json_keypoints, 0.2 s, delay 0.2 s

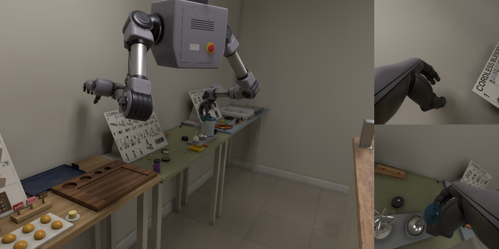R 414 -500 960, 0 0 -100, 98 -21 0, 49, tips 14 11 124, 23 75 125, 5 75 124, -12 43 56, -28 40 51. L 370 280 1144, 67 -2 -74, -72 22 -66, 40, tips 15 -19 124, 23 -74 125, 5 -75 125, -13 -75 122, -34 -75 109. Base. Camera -985 782 1393, 75 -61 -26, -62 -78 6
{"right": {"points": [413.9, -500.7, 1080.5, 380.2, -493.3, 960.6, 447.2, -507.6, 960.4], "thumb": [14.0, 11.4, 124.4], "index": [23.0, 74.7, 125.3], "middle": [5.0, 75.3, 124.3], "ring": [-11.8, 43.1, 56.0], "little": [-27.8, 40.2, 50.6]}, "left": {"points": [290.0, 282.4, 1233.4, 348.5, 286.8, 1124.5, 392.2, 273.6, 1164.2], "thumb": [15.1, -19.0, 124.1], "index": [22.9, -74.3, 125.4], "middle": [5.0, -74.6, 125.3], "ring": [-13.2, -74.7, 121.8], "little": [-33.9, -75.0, 109.5]}, "base": [0.0, 0.0, 0.000]}

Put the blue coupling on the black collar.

{"right": {"points": [411.6, -503.0, 1077.0, 398.9, -479.2, 957.0, 423.9, -526.8, 956.9], "thumb": [18.8, 54.7, 111.6], "index": [21.0, 52.4, 119.4], "middle": [5.0, 54.9, 117.3], "ring": [-11.7, 43.2, 56.0], "little": [-27.6, 40.3, 50.5]}, "left": {"points": [289.8, 282.7, 1233.6, 348.4, 287.1, 1124.7, 391.9, 273.9, 1164.3], "thumb": [15.2, -18.9, 124.1], "index": [22.7, -73.8, 125.3], "middle": [5.0, -74.0, 125.3], "ring": [-13.6, -75.1, 121.7], "little": [-34.0, -75.2, 109.5]}}
